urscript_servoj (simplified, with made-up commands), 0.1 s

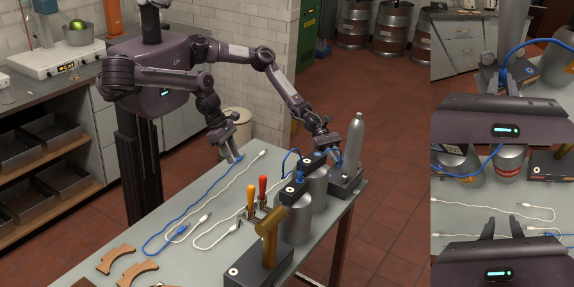R joints 125 31 -119 120 -61 -5 -12, 500 -84 215, 44 7 -89, 15 -99 -1, 32. L joints 71 53 -112 65 19 15 -91, 718 315 76, 82 -47 -34, -50 -87 0, 15. Torso joints 763. Base. Camera 1248 -1088 1041, -54 66 -52, 78 63 -2
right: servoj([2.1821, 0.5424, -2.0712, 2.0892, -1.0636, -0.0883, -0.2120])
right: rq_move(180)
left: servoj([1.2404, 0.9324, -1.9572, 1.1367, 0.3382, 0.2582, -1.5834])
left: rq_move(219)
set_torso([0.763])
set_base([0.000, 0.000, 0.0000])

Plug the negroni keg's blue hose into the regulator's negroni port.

right: servoj([2.1470, 0.5228, -2.0590, 2.0006, -1.0925, -0.0028, -0.1443])
left: servoj([1.2431, 0.9367, -1.9581, 1.1430, 0.3356, 0.2585, -1.5830])
left: rq_move(180)
set_base([0.000, 0.000, -0.0005])
